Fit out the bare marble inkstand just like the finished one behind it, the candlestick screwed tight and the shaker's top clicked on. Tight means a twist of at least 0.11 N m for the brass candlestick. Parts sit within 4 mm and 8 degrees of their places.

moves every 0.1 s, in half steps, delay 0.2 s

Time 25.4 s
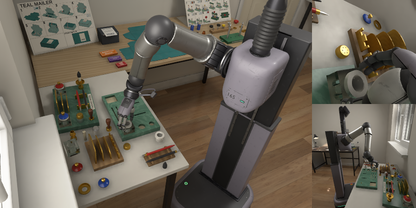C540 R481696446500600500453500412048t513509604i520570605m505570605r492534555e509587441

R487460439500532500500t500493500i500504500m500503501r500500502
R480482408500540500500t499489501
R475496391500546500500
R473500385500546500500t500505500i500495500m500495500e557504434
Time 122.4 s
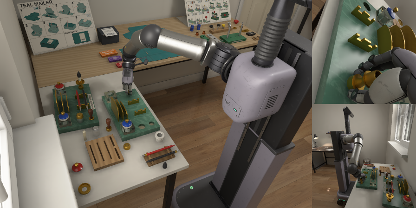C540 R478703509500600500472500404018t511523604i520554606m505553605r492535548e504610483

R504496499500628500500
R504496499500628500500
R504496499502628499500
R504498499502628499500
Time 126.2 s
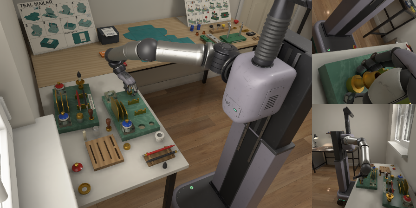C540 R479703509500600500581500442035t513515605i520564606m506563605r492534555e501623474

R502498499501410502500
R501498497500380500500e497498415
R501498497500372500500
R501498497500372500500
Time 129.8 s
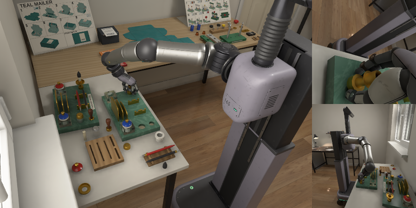C540 R478703509500600500599500490023t513521605i520556605m506557605r492534555e500621465

Ri500501500m500495500
Rt500508498i500495499m500498499
Rt501514496i500492498m499496497r500500498
Rt501513497
Rt501514497i499493498m500494498r500500497
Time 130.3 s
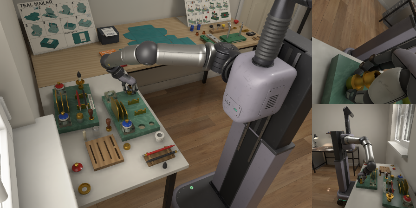C540 R478703509500600500600500495019t513522604i521554606m505554605r492534554e500621464

Rt502515496i498492498m500493498
R502498499500508500500t502517495i498491497r500500498
R502498499500544500500m499493497r500500498
R502498499501588502500i499490497m500492497r500500498
R502498499501616502500t502518495r500500498
R502498499500626500500t503519494i498490497r500500498
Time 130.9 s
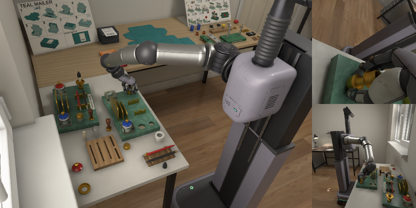C540 R478703509500600500596500472019t512522604i520554605m505554605r492534551e500622469

R502498499500630500500t504521493i498489497m499491496r500501498
R502498499498630501500t504523492i497488496m499490495
R502498499498630501500t504523492r500501499
R504498499500630500500m500490496r500501499
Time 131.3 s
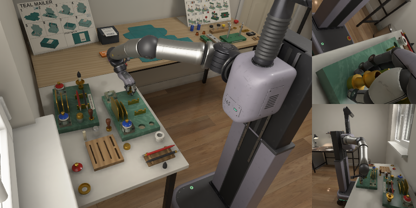C540 R478703509500600501556500417018t512523604i521554605m505553605r492534549e502620479

R504498499500630500500
R504496499500630500500e511440509
R504496499500628500500
R504498499500628500500
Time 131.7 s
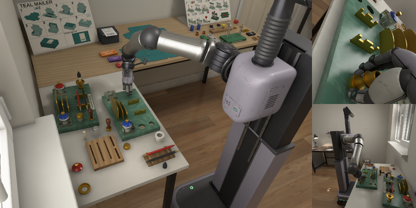C540 R478703509500600500478500402018t512522604i519554605m505553605r492535547e504611482

R504498499500628500500
R504498499500628500500
R504498499500628500500
R504496499502628499500
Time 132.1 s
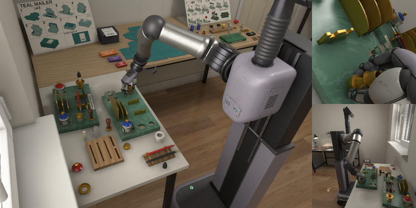C540 R478703510499600500414499448018t512523604i519554605m506554605r492535547e506600480

R504496499501628497500
R503498497501628497500e498488411
R503498497500630500500
R504498499500630500500
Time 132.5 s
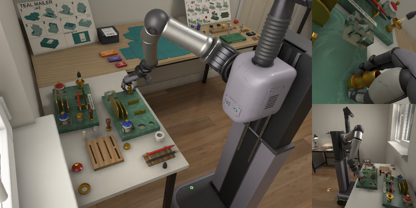C540 R478703510500600500406500535018t512523604i520554606m506554605r492535547e506595469

R504498499500630500500
R503498497500628500500
R503498497501628502500
R503498495501628502500e501578422
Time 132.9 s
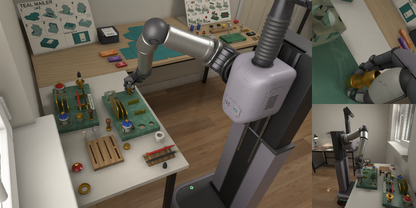C540 R478703510500600500452500588018t513522605i520554606m506553605r492535547e506599449

R503498495500628500500
R501498496500628500500
R501498496500630500500
R501498497500630500500
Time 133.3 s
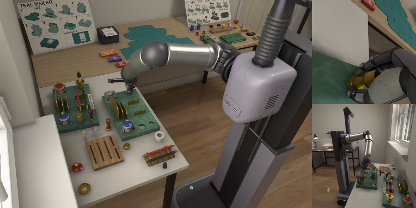C540 R478703510500600500529500596018t513522605i520554606m506553605r492535547e505613440

R501498497499630498500
R502498499499628498500
R502498499499628498500
R502498499500628500500
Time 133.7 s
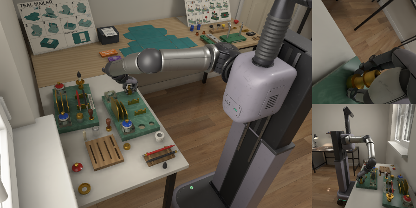C540 R478704510500600500590500545018t513523604i520554606m506553605r492535547e501621453

R502498499500630500500
R504498499500622500500t503517495i499490497m499492497r500501499
R504496499500584500500t501506499i500497499m500497499r500501500
R504496499500542500500t500499500i500501500m500501500r500499500
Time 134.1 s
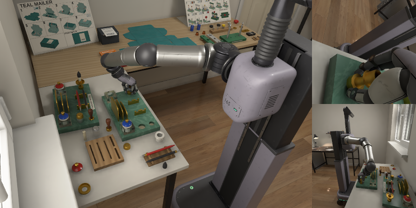C540 R478704509500600500594500467018t513523604i520554606m506553605r492535547e501624471

Rt500498500i499503500m500503500r500499501
Rt500498500i499504500m500504500
Rt501497500i500504500m500504500
Rt500494499i500506500m500507500r500499503
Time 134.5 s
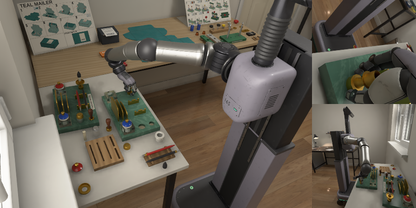C540 R478703509500600500581500442024t512519605i519556606m505555605r492535548e501623474

Rt500496500r500499505
Rt500498500i500503500
Rr500500504
Rt500501500r500500503
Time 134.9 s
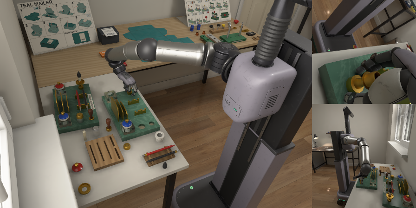C540 R479703509500600500582500442035t513515605i519562606m505562605r492534551e501623474

hold
hold
R502500499500456500500
R502500499500412500500
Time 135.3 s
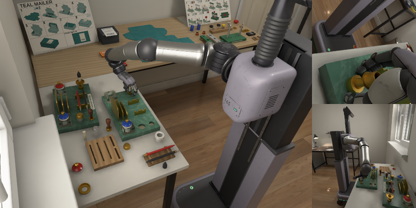C540 R478703509500600500582500442035t513515605i519563606m505563605r492534555e501623474

R501498497500380500500
R501496497500372500500e500492399
R501496497500372500500
R502498499500372500500
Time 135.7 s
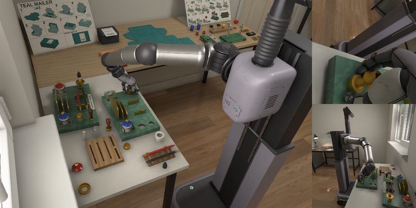C540 R478704509500600500600500501035t513515605i519563606m505563605r492534555e500622461

R502498499500372500500
R502498499502372499500
R502496499502372499500
R502496499502372499500
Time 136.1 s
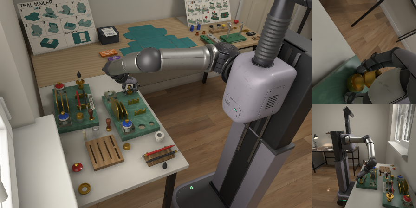C540 R478704510500600499569501572035t513515605i519563606m505563605r492534555e503617444

R502498499500370500500
R503498501500372500500
R500496500500372500500
R500496500501372502500e497428606
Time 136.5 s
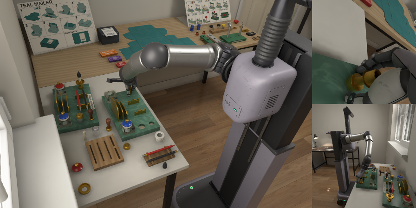C540 R479704510501600500496500600035t513515605i519563606m505563605r492534555e506606441

R499498496499370503500
R498500494499370503500
R498498494499372503500e507480625
R499498498499372503500
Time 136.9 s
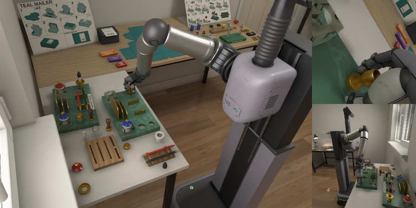C540 R479703510501600500425500566035t513515605i519563606m505563605r492534555e506595462

R502498499498372501500
R503498501500372500500e508518581
R503498501500372500500
R503498501500372500500
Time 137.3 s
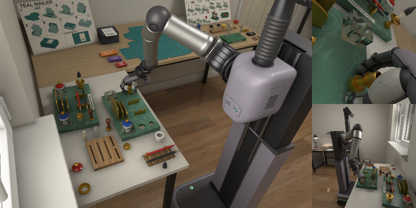C540 R478703509500600500400500493035t513515605i519563606m505563605r492534555e508594480

R504500499499372498500
R504500501501372497500
R504500499501372497500
R504498499500372500500
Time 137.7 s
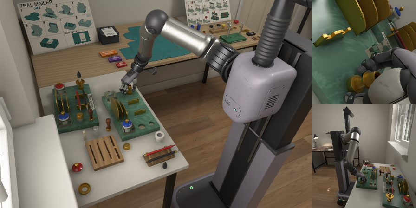C540 R478703509499600500436500423035t513515605i519563606m505563605r492534555e507603485

R504498499500372500500
R502498499500372500500
R502500499502374499500
R501500497501374497500
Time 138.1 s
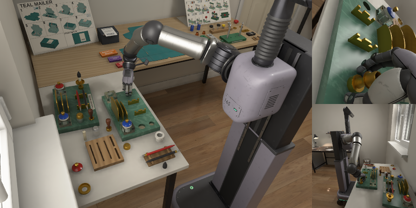C540 R478703510499600500511500401035t513515605i519563606m505563605r492534555e504613484

R501498497499374498500
R501498497500372500500t500505500i500495500m500496500
R501498497500372500500i500494500m500495500
R501498497500380500500t500505500i500494500m500495500
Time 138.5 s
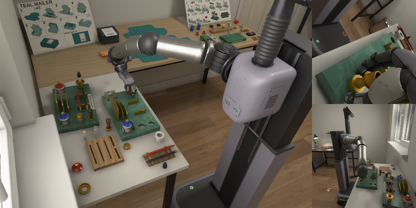C540 R478703510500600500579500438033t513516605i519562606m505562605r492534555e502621477

R501498497500416500500t500505500i500494500m500495500
Rt500505500i500494500m500495500
R502498499500488500500t500499500i500499500m500495500
R502498499m500495500
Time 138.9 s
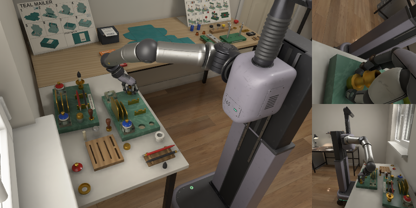C540 R478703509500600500600500490022t513521605i520555606m505555605r492534555e500621466

Rt500507498i500495498m500498499
Rt501517496i499490498m500495498r500500498
Rt501519495i499490498m500494497
Ri499490497r500500498
Rm499493497r500500498
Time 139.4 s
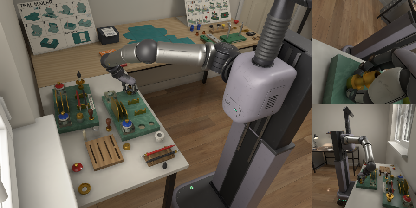C540 R478703510500600500600500491019t513522605i520554606m505554605r492534553e500621466

R502498499500508500500r500500498
R502498499500546500500r500500498
R502498499500588500500
R502498499500616500500t502517495r500500498
R502498499500626500500
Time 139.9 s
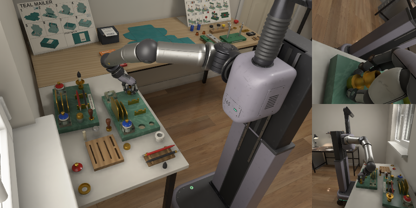C540 R478703509500600500597500475018t512522605i521554606m504553605r492534551e501622471

R502498499500628500500t505520494i497489497m500492497r500500498
R502498499500630500500t505522493i497488496m500491496r500501498
R502498499500630500500t505524492i497487496
R502498499500630500500
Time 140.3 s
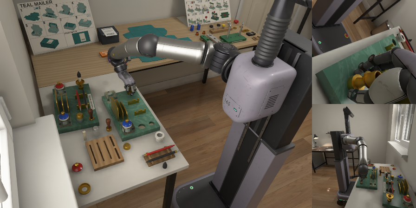C540 R478704510500600500552500414018t511523604i520554606m504553605r492534549e502619481

R502498499500630500500r500501499e513440515
R504498499500628500500i498486495
R504498499500628500500
R502498499500628500500
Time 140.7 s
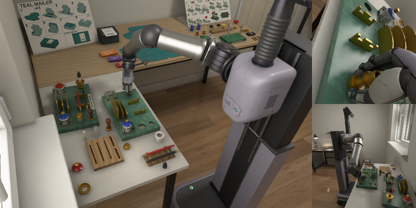C540 R478704509500600500473500404018t512523605i520554606m504553605r492536547e504609483

R502498499500628500500
R504498499500628500500
R504498499502628499500
R504498499502630499500
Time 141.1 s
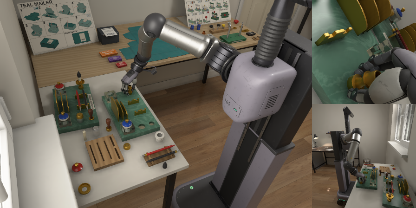C540 R478704510500600499412500453018t512523605i520554606m504553605r492536547e507599481

R504498499502630499500
R504498499500628500500
R504498499500628500500t506523492m500490496
R504498499502628499500
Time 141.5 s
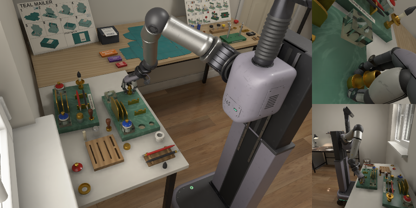C540 R478704510500600500405500531018t512523605i520554606m504554605r492536547e507594470

R504498499502630499500
R503498497503630501500
R501498496501630502500t501523492m501493497e504582392
R501498496501628502500
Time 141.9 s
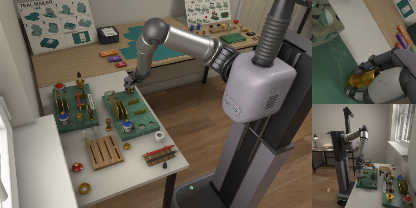C540 R479704510501600500457500590018t516523605i520554606m504552604r492536547e506600448

R501500496501628502500t500524491
R501500496500628500500
R501500497500630500500
R501498497500628500500
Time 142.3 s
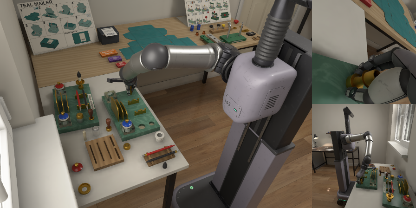C540 R479704510500600500535500594018t514523605i520554606m505553605r492536547e505615439

R502498499500616500500
R502498499499602498500
R504498499499592498500t506522492i497485495m499489495
R504498499500584500500
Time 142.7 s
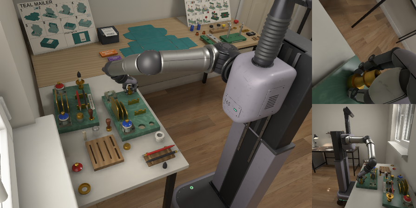C540 R478704510500600500590500544018t510524604i521554606m506554605r492536547e501622452

R503498497500558500500
Rt511523492i497487495
hold
hold
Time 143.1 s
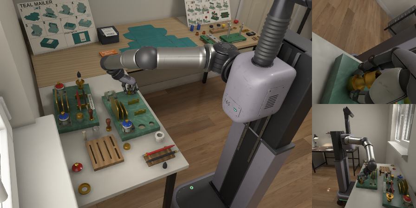C540 R478704510500600500600500500017t507524604i520553606m505553605r492536547e500624461

Rt512523492i497486495m500491497
Rt509518495i498489497m500494498
Rt503506499i499496499m500498499
Rt500499500i500501500m500501500
Rt500498500i500502500m500502500
R502498499t500497500i500503500m500503500
Rt501496500i500504500m500504500
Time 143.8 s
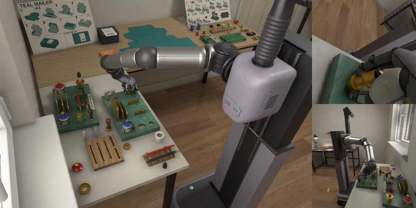C540 R478704509500600500600500499021t507521604i520556606m506555605r492536547e500624461

Rt503493500i500509499m500508500r500499504
Rt504495500i500507499m500506500r500498505
Rt503498500i500503500r500498506
Rt502500500r500499505
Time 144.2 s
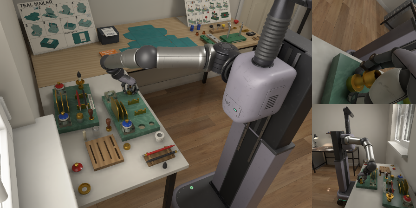C540 R478704509500600500600500499032t509516604i520562605m506561605r492535549e500624461

hold
hold
hold
hold
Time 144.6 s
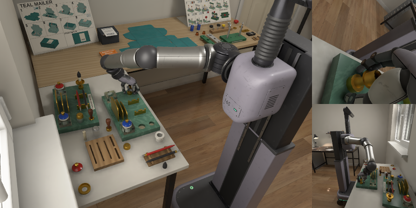C540 R478704510500600500600500499035t512515604i520563606m506563605r492534555e500624461

R502498499500494500500
R502498499500462500500
R502498499501426502500t501504500i500495499m500496500
R501498497501400502500t501505500i500494499
R501498497500396500500i500494500m500496500
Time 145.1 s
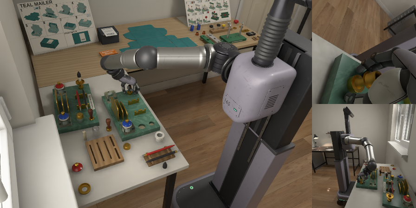C540 R478704510500600500598500519033t512516604i520562605m506562605r492534555e501623456

R503498497499426498500t500504500i500496500m500496500
Rt500504500i500496500m500496500
R502498499500488500500t500504500i499500500m500496500
Rt500499500m500496500
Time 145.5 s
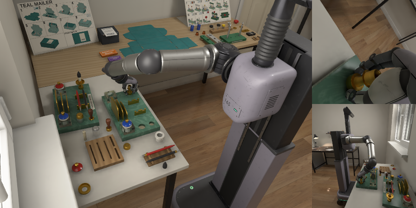C540 R479704509500600500578500562023t513521604i520556605m506556605r492534555e503620446

Ri500501500m500496500
Rt500506498i500496499m500498499
Rt501515496i499492498m499495497r500500498
Rt501514497
Rt501514496m500494497r500500497
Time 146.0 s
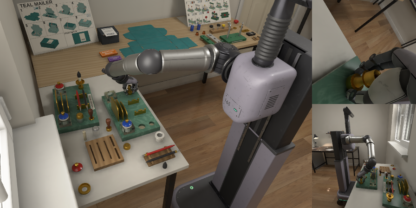C540 R478704509500600500577500564020t513522604i520556605m505554605r492534555e503619445

Rt501515496i499492498
Rm500494498r500500498
Rr500500498
Rr500500498
R502498499500504500500
R502498499500520500500r500500498
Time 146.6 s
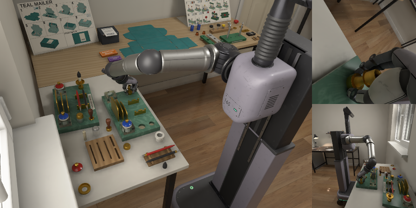C540 R478704509500600500577500564019t513523604i520556605m505554605r492534550e503619445

R502498499500538500500
R502498499500550500500
R502498499500556500500t503514496r500501499
R502498499500556500500
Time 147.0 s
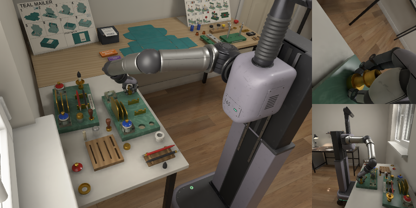C540 R478704509500600500588500548018t510523604i520555605m505554605r492534548e502621449

R502498499500556500500t506516495i499491497m500493497
R502498499500556500500t508518495i498490497m499492497r500501499
R503496501500554500500t509520494i498489497m499491497
R503496501500538500500t510520493
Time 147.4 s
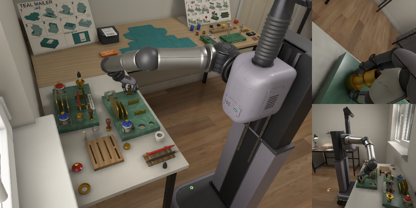C540 R478704509500600500599500515016t508524603i520555605m505552604r492535548e501623458

Ri498488496m500494497r499501500
Rt512519493
hold
hold
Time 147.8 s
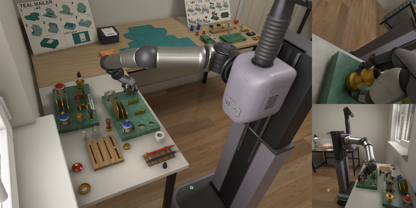C540 R478704509501600500600499498014t508526603i520555605m505550603r491536547e500624461

hold
Rt513519493i498487495m500496498
R504496507
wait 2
Rt512517494i497489496m500497499
R502496508t505507499i499495499m500499500
Rt500499500i500501500m500501500
Rt500498500i501502500m500502500e501442556
Rt501498500i500503500m500503500
Rt501497500i500504500m500503500e502442554
